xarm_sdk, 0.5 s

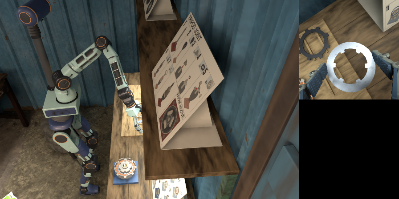R 530 -231 921, 37 -17 -91, -41 -91 0, 109. Base. Camera 434 -1378 2135, 9 75 -65, 99 -14 -2
arm.set_servo_cartesian([529.9, -231.5, 921.2, 179.9, -24.1, -23.9])
arm.set_gripper_position(673)
base.move(0.0, 0.0, 0.0)

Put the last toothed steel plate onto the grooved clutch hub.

arm.set_servo_cartesian([473.7, -340.8, 933.6, 179.8, -25.0, -34.2])
arm.set_gripper_position(616)
base.move(-0.1, 0.0, 0.0)
